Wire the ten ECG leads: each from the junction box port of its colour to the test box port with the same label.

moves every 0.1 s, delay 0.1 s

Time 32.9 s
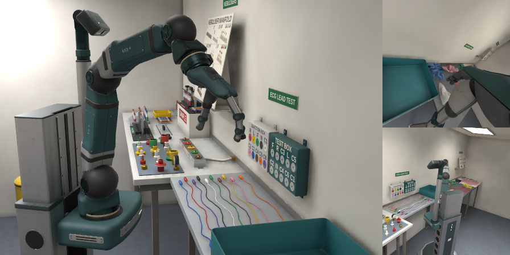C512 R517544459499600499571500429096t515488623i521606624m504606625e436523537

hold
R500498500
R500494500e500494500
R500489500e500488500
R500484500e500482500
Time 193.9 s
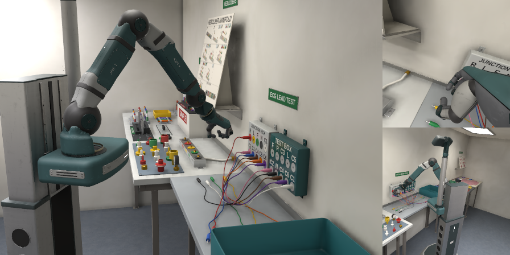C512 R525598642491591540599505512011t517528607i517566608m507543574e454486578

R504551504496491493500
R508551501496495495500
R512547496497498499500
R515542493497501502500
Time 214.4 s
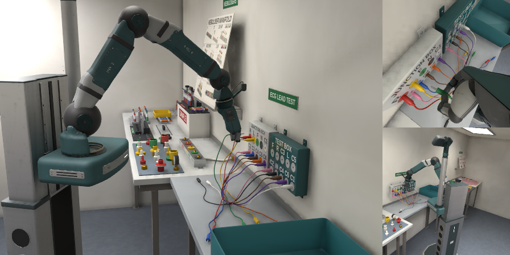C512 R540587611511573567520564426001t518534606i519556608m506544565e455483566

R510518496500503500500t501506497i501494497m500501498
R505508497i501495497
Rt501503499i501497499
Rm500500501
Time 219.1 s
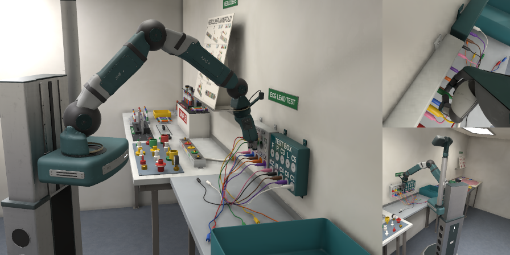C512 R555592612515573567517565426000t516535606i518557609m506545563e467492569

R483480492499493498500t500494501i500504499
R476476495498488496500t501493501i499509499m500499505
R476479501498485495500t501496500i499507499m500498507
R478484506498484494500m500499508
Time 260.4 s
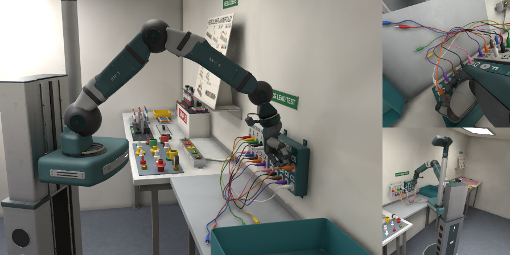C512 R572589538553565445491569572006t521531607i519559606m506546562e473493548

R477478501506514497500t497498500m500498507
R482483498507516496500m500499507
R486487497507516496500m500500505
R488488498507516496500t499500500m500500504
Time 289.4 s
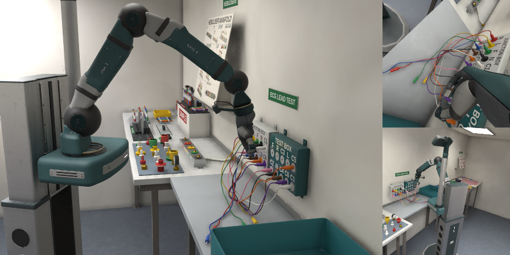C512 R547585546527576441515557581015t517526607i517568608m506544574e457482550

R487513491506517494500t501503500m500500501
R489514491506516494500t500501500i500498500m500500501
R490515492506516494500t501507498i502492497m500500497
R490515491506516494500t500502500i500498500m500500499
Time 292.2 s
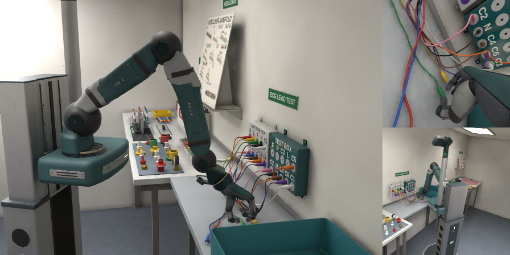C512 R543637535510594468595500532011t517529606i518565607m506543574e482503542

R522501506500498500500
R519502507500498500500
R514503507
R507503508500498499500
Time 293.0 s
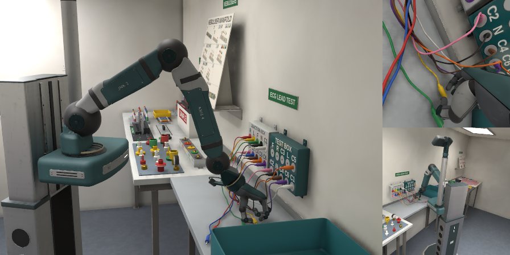C512 R552639541512594469593500536011t517529606i518565607m506543574e485507545

R498504508500498501500
R499504505
R499504502t502499500
hold
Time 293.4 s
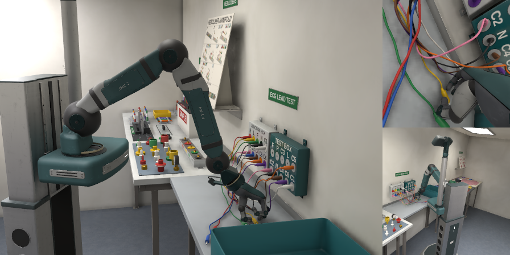C512 R552640543512594469593501538010t517529606i518565607m506543574e485508546

hold
hold
hold
Ri500501500
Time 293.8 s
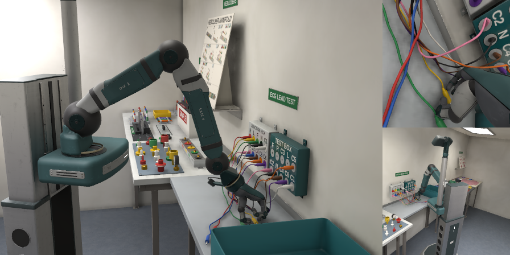C512 R551640544512594469593501538011t518528606i518565607m506543574e486508547

Rt500502500i500498500
R500501499t500505500i501496500
hold
R495496497499500498500i501496501
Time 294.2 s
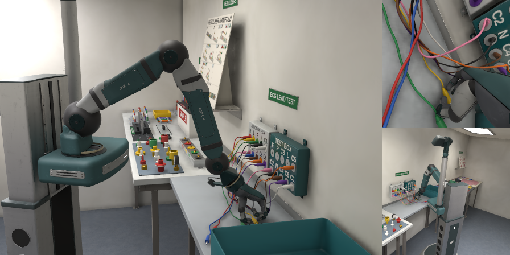C512 R551640543512594469593500538007t518531606i518563607m506543574e486508547

R487491496498498497500t500502500i500496501
R479490495495495495500t500502500i500495500
R473494495492493493500t500497500i500495500
R471496494489491494500i501495500
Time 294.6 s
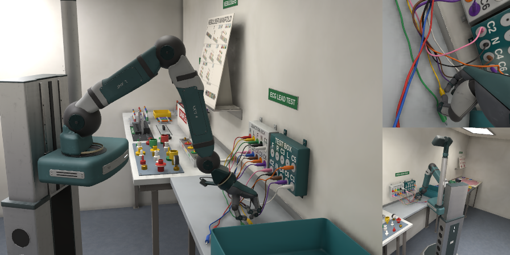C512 R544637541521591464590497543002t518534606i519557608m506543574e483504546

R472493494487489495500i501495500
R478484495487488499500i501495499
R485474497488489503500i501495499
R493466498489489507500t500501500i500499500
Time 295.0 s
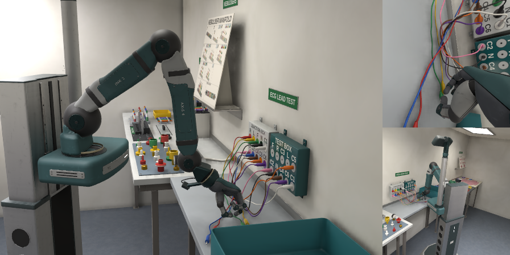C512 R534630539530582452581504558002t518530606i520551607m506543574e477498546

R499461500490489510500t500507498i500496497m500500498
R504459500491489512500t500505500i499501500m499500500
R506459501493490513500t500504501m500500501
R508461501493490513500t500504501m500500501
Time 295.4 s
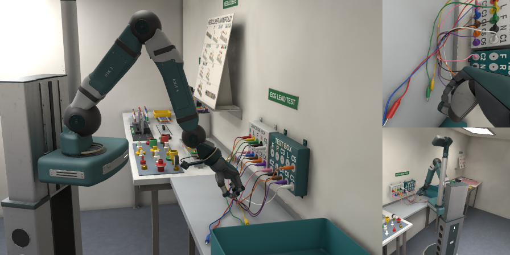C512 R535613539526580446569524569000t518535606i519550607m506543574e462485547

R508463501493489513500t500505500i500501501
R509466501494489513500t500505500
R509470501494488512500t500505499
R508476501494487511500t500502498i500497498m500500498
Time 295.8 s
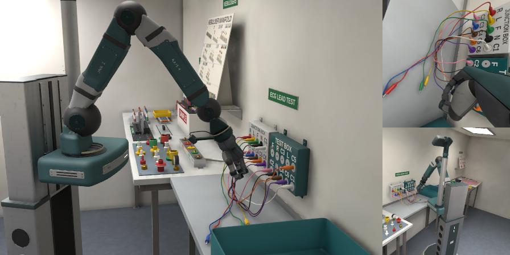C512 R538600540522579443553540575000t518539607i519552608m506543574e455481548

R507480501494487510500t500502498i500497498m500500497
R507484500494486509500m500500497
R507488500495486508500m500500497
R508491499495486508500m500500497
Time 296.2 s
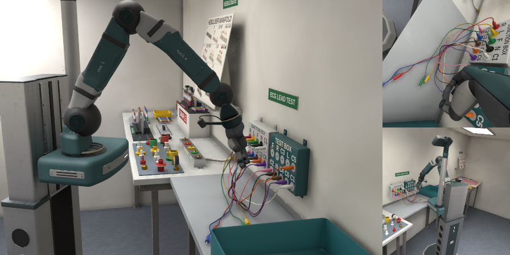C512 R541592540523576440527554580000t517540606i519551607m506544571e455480548

R510491499495485508500
R513490499495484507500
R516490499496484507500t500501499m500500499
R521490499496484507500i500499499
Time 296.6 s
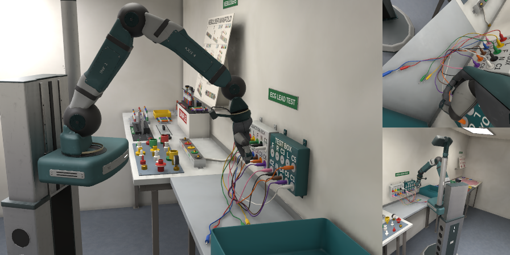C512 R546588540528575440506561579000t517540606i519551607m506544569e458482549

R526490500497484506500
R530499503497486505500
R532512507498488504500
R526520508499492503500
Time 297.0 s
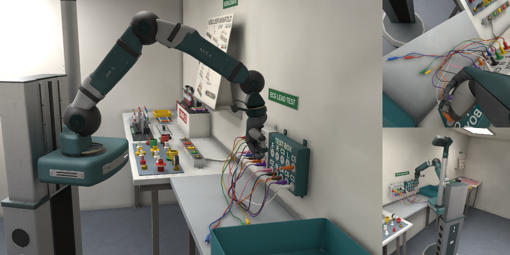C512 R557586541534575444483564575000t517539606i519551607m506544568e466488549

R516521507500496501500
R507513505500498499500
R502505502
hold
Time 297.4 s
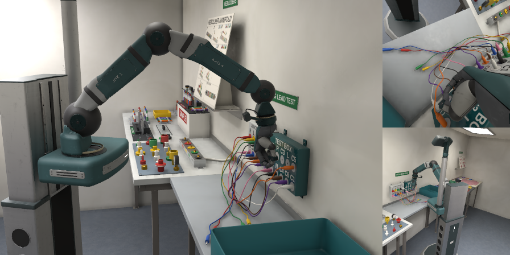C512 R564593544537575445477564573000t517539606i519551607m506544568e475495550

hold
R500500500
hold
hold
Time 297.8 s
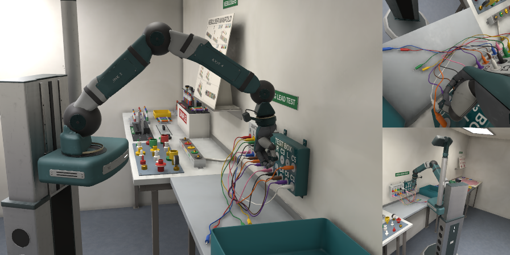C512 R564593544537575445477564573000t517539606i519551607m506544568e475495550

hold
hold
hold
hold
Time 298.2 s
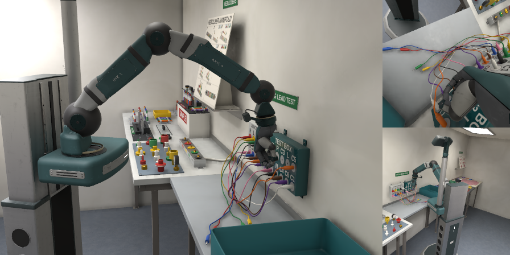C512 R564593544537575445477564573000t517539606i519551607m506544568e475495551

hold
R494499499501504499500
R488499497501508498500t501498500i500503500m500500501
R483498495502511496500t500493500i499510501m500500502
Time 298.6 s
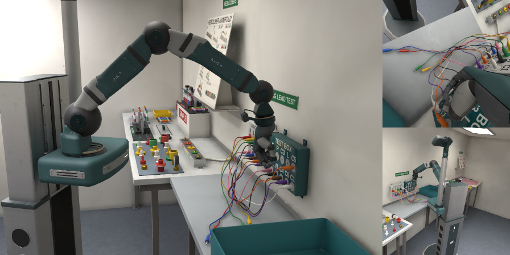C512 R562593544535575445481564574000t517539606i519551607m506544568e474495550

R481499495503514495500t500490500i498514501m500501504
R480500495503516494500t500491501
R480501495504517494500i499506500m500500502
R481502496504517494500t500498500m500500502
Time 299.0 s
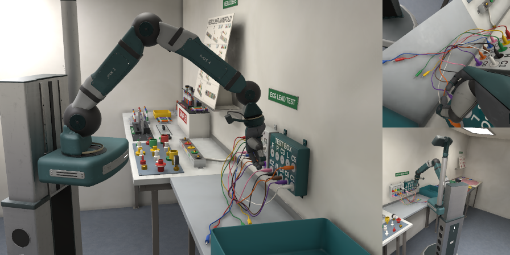C512 R554593541529575441502561579010t518529606i517565608m507544572e468489549

R483503496505517494500
R484504496505517495500m500500501
R485505496505517495500
R486506496505516494500
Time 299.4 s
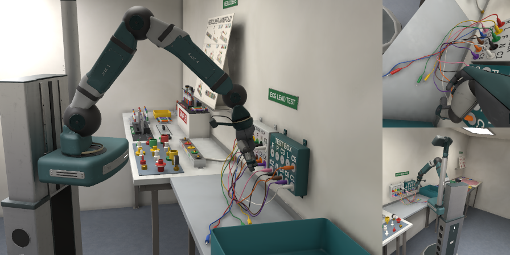C512 R545595539519578440531553579012t518528606i517566608m507544574e460484548

R487507496506516494500
R488508496506516494500
R489510497506516494500
R490511497507516493500
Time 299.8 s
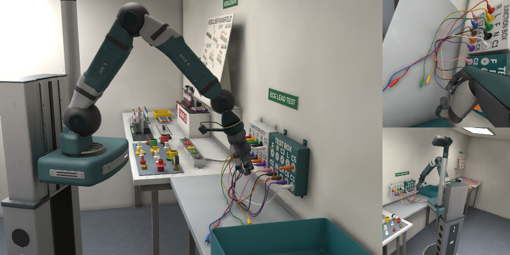C512 R540599538512581443553543573012t518528606i517566608m507544574e457482547

R491512497507516493500
R492513497507515494500
R492514497507515494500
R493515497508515493500
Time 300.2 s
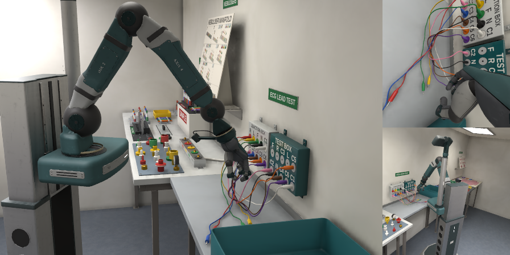C512 R536604537508586450573530562012t518528606i517566608m507544574e457482546

R493517497508515493500
R494519497508515493500
R495522498508515493500
R496526498509515493500
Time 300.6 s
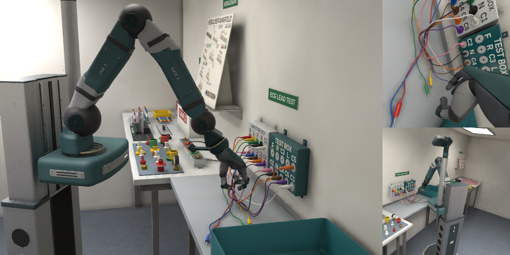C512 R534613536506591459588514546012t518528606i517566608m507544574e461484545

R498531498509514493500
R501536498508512494500
R504540499507510495500
R506534500505507497500
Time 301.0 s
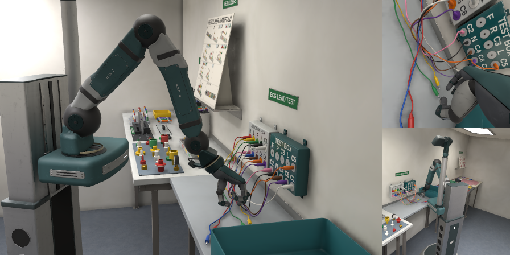C512 R534628536507595469595502530012t517528606i517566608m507544574e473494543

R506525500
R503513500501501499500
hold
hold
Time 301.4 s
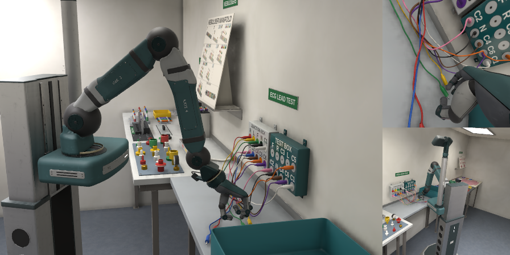C512 R536635536508596472596500527012t518528606i517566608m507544574e478499542

hold
R508503500
R516506500
R520506500500499500500
R520504501
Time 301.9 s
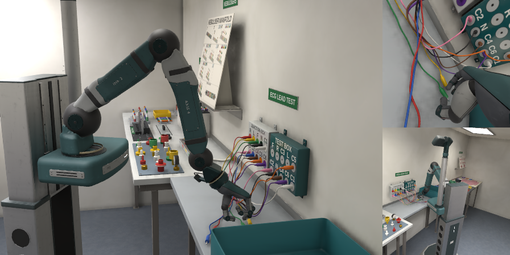C512 R540636536508596472596500527012t518528606i517566608m507544574e481502542

R517502504500499500500
R513501506500498500500
R507502509500498500500
R503503512500498500500
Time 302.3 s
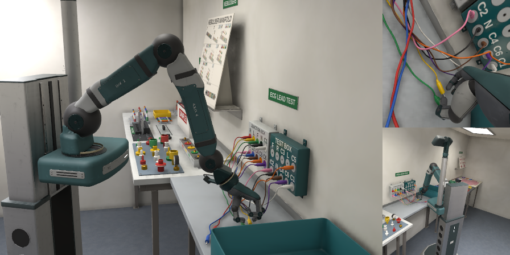C512 R547637537508596472596500529012t517528606i517566608m507544574e483504543

R501504513500497500500
R500504512500497500500
R500505509
R500505506
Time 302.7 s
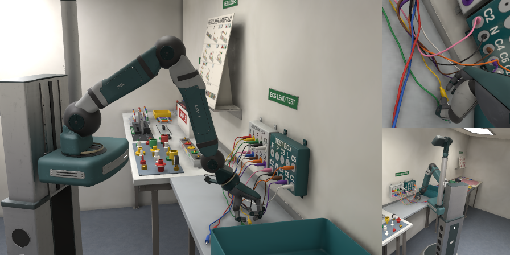C512 R547639542509596472595500533012t517528606i517566608m507544574e484506546

R500504502
R500503499
R500502496
R500501494500501500500
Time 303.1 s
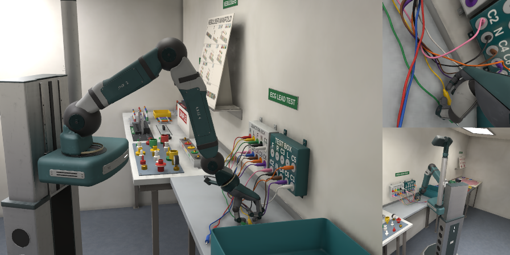C512 R547640543509596472594500533012t517529606i517566608m507544574e485507546

Rt500500501
R500501498i500499500
hold
hold
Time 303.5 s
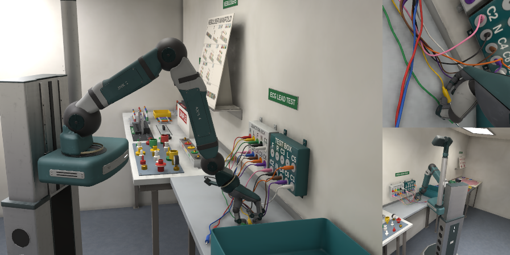C512 R547640542509596472595500532011t517529606i517566608m507544574e485507545

Rt500504500i500495500
hold
Rt500504500i501495500
Ri501495500
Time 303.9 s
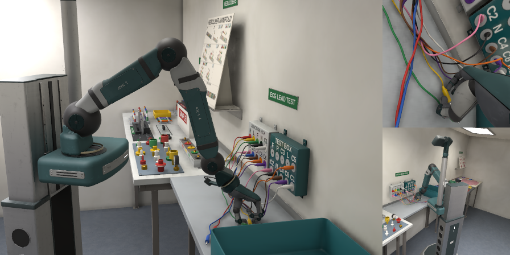C512 R547640541509596472595500532006t518532606i518561608m507544574e485507545

Rt500502500i500495500
Rt500498500i500495500
Rt501505497i501494497m500499499
Rt502513493i503489493m500500497
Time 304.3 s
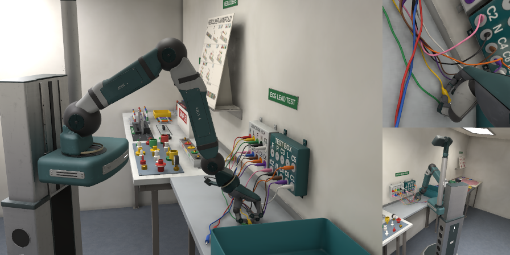C512 R547640541509596472595500532003t517532606i519556608m507544574e485507545

Rt502519490i503485490m500500497
Ri501485491m500500497
R496498499499499499500m500500497
R491493498498498497500t504517491i502484490m500500497
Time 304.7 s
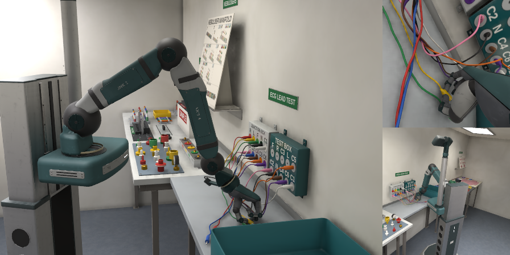C512 R547640542509596472595500532000t516535605i520556607m507544570e484506545

R483491497495495495500t504516491i503484490m500500497
R474495496492493494500t503512494i503487493m500500497
R469499495490491493500t502508496i502491495m500500497
R467501494488490493500t502510495i502490494m500500497
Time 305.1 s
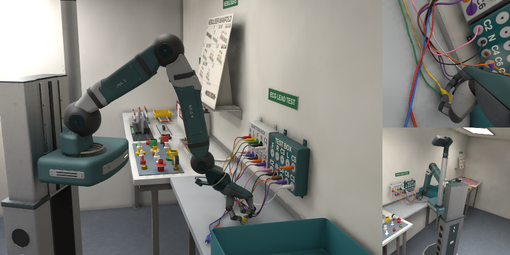C512 R539638540519592465592496540000t517535606i519556608m507544566e482503545

R468498494487489494500t502512494i502488493m500500497
R471493495487489497500t502514493i503487492m500501498
R479483496487489501500t502516491i502485490
R489471497488489505500t503517490i501484489
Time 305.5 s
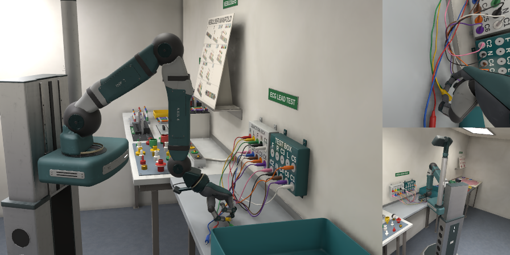C512 R526635538532582453584499555000t516535606i520556608m507545563e480500544

R498462499490490509500t504518490i503483488
R506456501492490512500
R512455502493490513500
R516455502494491514500
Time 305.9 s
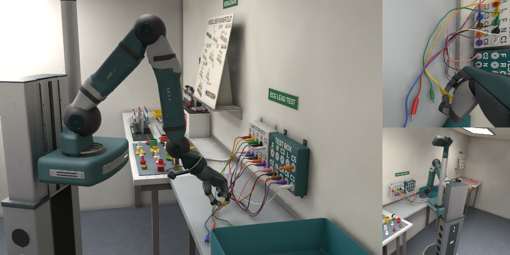C512 R526621537530579447575515565000t516536606i519556608m507545563e466488546

R518457502495491514500
R518460503495490514500
R517465503495490514500
R516470502495489513500
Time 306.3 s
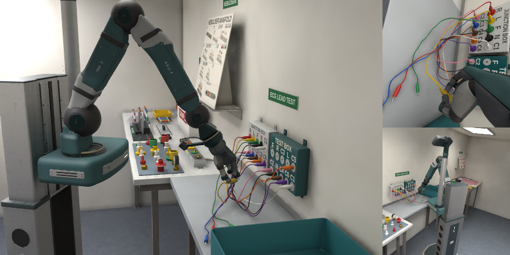C512 R532603538523579443560535572000t516536606i519556608m507545563e452479547

R514477502495488512500
R512482502495487510500
R511487501495486509500
R511491501495485508500t504516490i503484489
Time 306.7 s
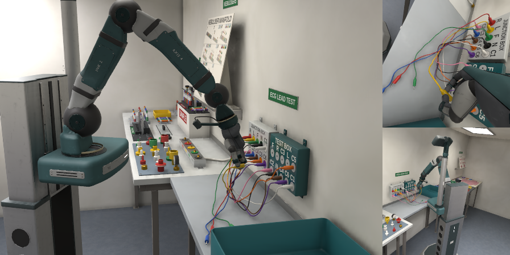C512 R538592539520578441539549578000t516536606i519556608m507545563e452479548

R511493500495485508500t504513493i503487492
R512494500495485507500t503512494i502489493
R514494500496485506500t503511494
R516493500496484506500t503512493
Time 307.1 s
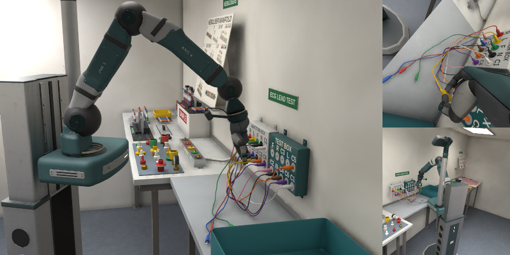C512 R544588540525576440512559580000t517535606i519555608m507545563e458482549

R520492500496484506500t503510494i502490494
R525492501497484506500t502509495i502491495
R529499503497485506500t502511494i502490494
R532511506498487504500t502514493i503488493
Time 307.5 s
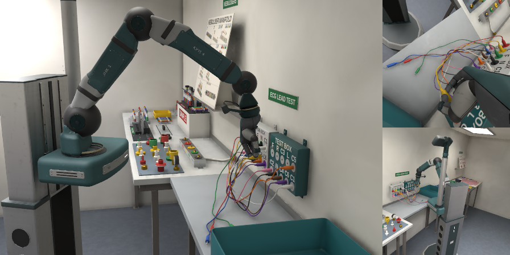C512 R553585540532575443487563576000t518535606i519555608m507545563e466488549

R527519508499491502500t502515491i502487491
R518520508499495501500t502517490i503485490
R509515505500497500500t503519489i504484489
R503507502t502517490i503485490
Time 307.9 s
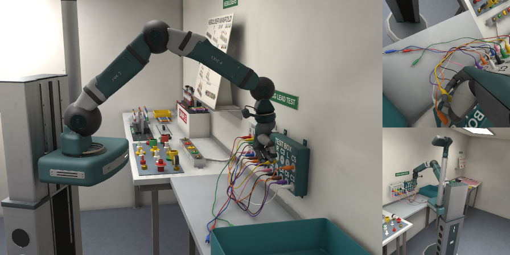C512 R563593544536576445476564573000t518535606i519555608m507545563e475496550

Rt502513493i502488493m500501499
Rt501508496i502492496
hold
hold
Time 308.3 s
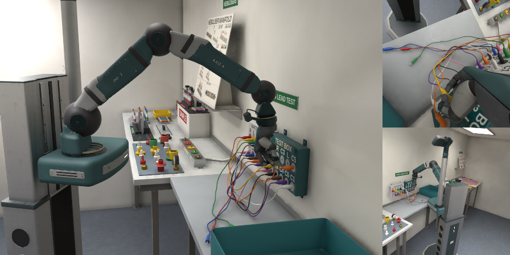C512 R564593544537576446476564573000t518535606i519555608m507546562e476496550

Rm500499501
hold
R502500500
R507499499
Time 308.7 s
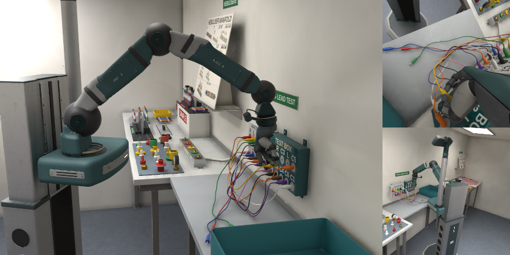C512 R564593544537576446476564573000t518535606i520555608m507545563e476496550

R510499499
R509499499
R506500500
R505499501
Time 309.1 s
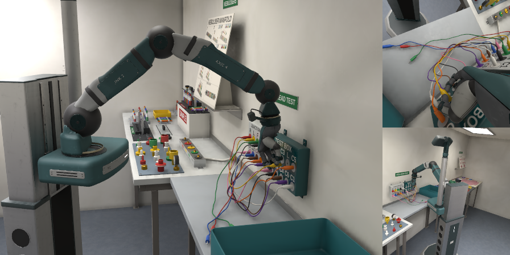C512 R567593544536576446476564573000t518535606i520555608m507545563e478499550

R505499502500501499500
R505500502501503497500
R503500502501503496500
hold
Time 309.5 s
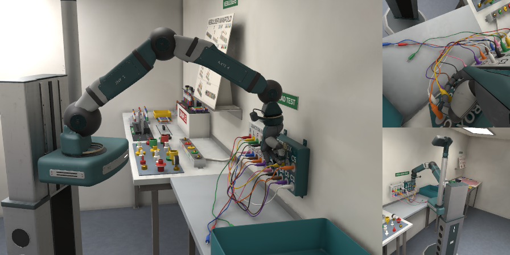C512 R569593545537575445479564574000t518535606i520556608m507545563e478499551

R501499501
hold
Rt501510495i500491495
Rt502512493i501489493
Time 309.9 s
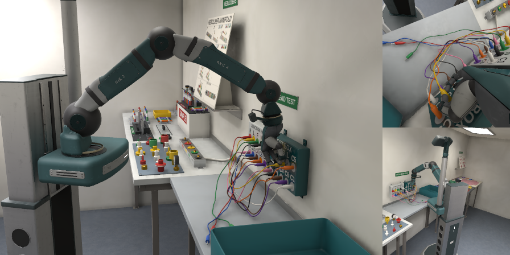C512 R570593545538575445481564574000t518535606i520556608m507545563e478499551

R502500501500501499500t503514492i502487492
R503500501501502498500t503516490i503485490
R503499502t503518489i504484488
R503498502500502499500i504483488
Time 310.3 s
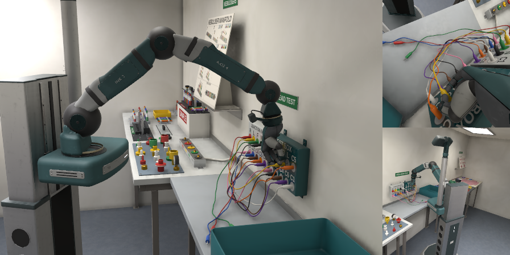C512 R570593545538574445483564575000t518535606i519556609m507545563e478498551

R504498502
R504498501
R503498501500500499500
hold
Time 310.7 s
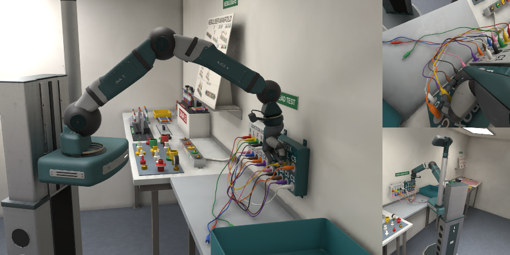C512 R571593546537574444484564575000t518535606i519556608m507545563e478499551

hold
hold
hold
hold
hold
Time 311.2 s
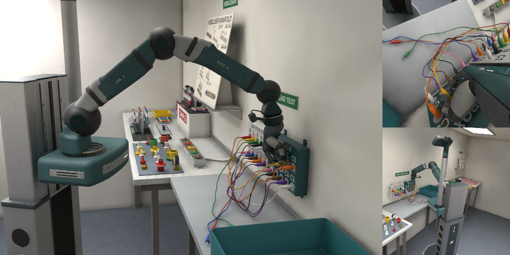C512 R571593546538574445484564575000t518536606i519556608m507545563e478499551

hold
R502499500
R504499500
R505498501
R506498501
